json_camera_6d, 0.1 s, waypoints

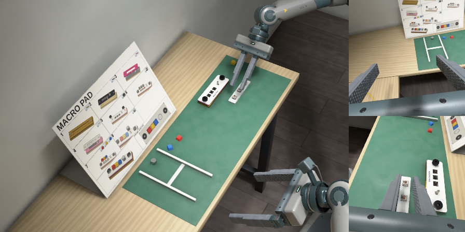R 223 -111 1866, -37 92 12, -84 -39 37, 25. L 177 195 1268, -70 11 71, 50 -63 59, 128. Base. Camera 1423, -4 -64 -76
{"right": {"position": [0.223, -0.111, 1.866], "rotation": [-0.388, -0.035, -0.921, -0.844, -0.389, 0.370], "gripper": 0.025}, "left": {"position": [0.177, 0.195, 1.268], "rotation": [-0.507, -0.771, -0.385, 0.504, -0.628, 0.593], "gripper": 0.128}, "base": [0.000, 0.000, 0.000]}

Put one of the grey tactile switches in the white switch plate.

{"right": {"position": [0.217, -0.082, 1.878], "rotation": [-0.383, -0.033, -0.923, -0.849, -0.382, 0.366], "gripper": 0.025}, "left": {"position": [0.177, 0.195, 1.268], "rotation": [-0.506, -0.771, -0.386, 0.504, -0.628, 0.593], "gripper": 0.128}, "base": [0.000, 0.000, 0.000]}
